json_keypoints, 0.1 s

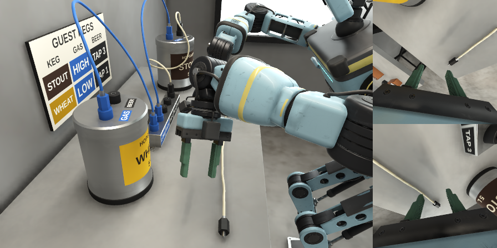R 532 -168 85, 10 -42 -90, 92 -30 24, 55. L 525 417 147, 5 44 -90, -88 -40 -25, 55. Base. Camera 481 885 546, 13 -85 -51, -99 -15 1
{"right": {"points": [519.6, -117.9, 194.0, 497.0, -156.5, 76.5, 566.1, -179.0, 94.4]}, "left": {"points": [519.3, 364.5, 254.2, 492.4, 402.6, 137.5, 558.5, 432.3, 155.8]}, "base": [0.0, 0.0, 0.000]}

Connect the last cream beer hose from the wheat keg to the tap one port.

{"right": {"points": [509.7, -149.8, 187.2, 481.4, -203.5, 77.1, 553.6, -217.4, 90.7]}, "left": {"points": [504.5, 362.4, 226.3, 470.2, 414.6, 117.2, 540.5, 436.1, 131.0]}}
